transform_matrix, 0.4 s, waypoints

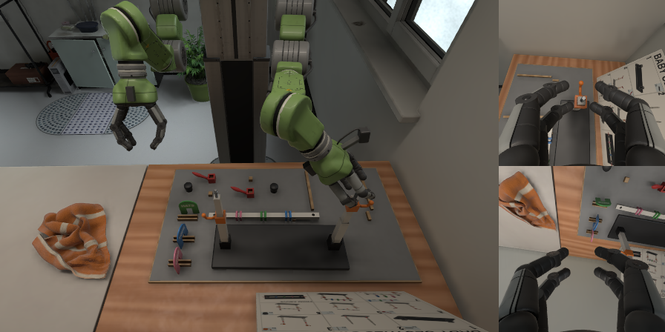R 529 -195 335, 47 -1 -88, -16 98 -10, 38, tips 18 -27 147, 18 27 147, -18 27 146, -18 -27 146. L 646 302 307, 8 67 -74, 99 0 11, 38, tips 19 27 147, 18 -27 147, -18 -21 146, -18 21 146. Base. Camera 999 80 786, -66 -2 -75, -2 100 -2
right matrix: -0.867 -0.165 0.470 0.529 -0.191 0.982 -0.008 -0.195 -0.460 -0.097 -0.882 0.335; gripper: 0.038; thumb: 0.018 -0.027 0.147; index: 0.018 0.027 0.147; middle: -0.018 0.027 0.146; ring: -0.018 -0.027 0.146
left matrix: -0.072 0.994 0.079 0.646 0.740 -0.001 0.673 0.302 0.669 0.107 -0.735 0.307; gripper: 0.038; thumb: 0.019 0.027 0.147; index: 0.018 -0.027 0.147; middle: -0.018 -0.021 0.146; ring: -0.018 0.021 0.146
base: 0.000 0.000 0.000

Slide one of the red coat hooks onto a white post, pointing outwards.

right matrix: -0.866 -0.163 0.472 0.529 -0.189 0.982 -0.008 -0.195 -0.462 -0.096 -0.882 0.335
left matrix: -0.049 0.997 0.066 0.609 0.891 0.014 0.455 0.250 0.452 0.081 -0.888 0.296; index: 0.018 -0.027 0.146; middle: -0.018 -0.027 0.146; ring: -0.018 0.026 0.146
